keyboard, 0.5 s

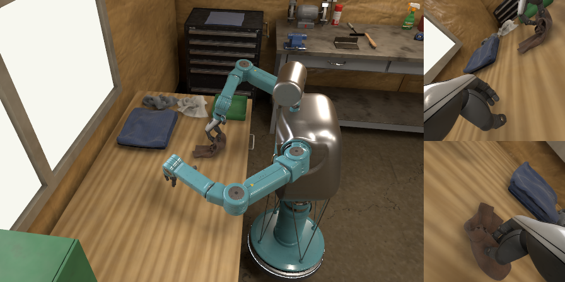R 36 1091 1322, 37 93 -7, -91 38 18, 5, tips 20 39 123, 24 60 125, 4 58 125. L -176 1076 1009, 0 100 0, 44 0 -90, 31, tips 15 -24 124, 21 -70 125, 4 -70 125. Base. Camera 1979, 0 64 77, 100 -1 0

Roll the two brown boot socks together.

R> a24 s5 k2 q7 l12 x5 index 0 -1 0 middle 0 -1 0
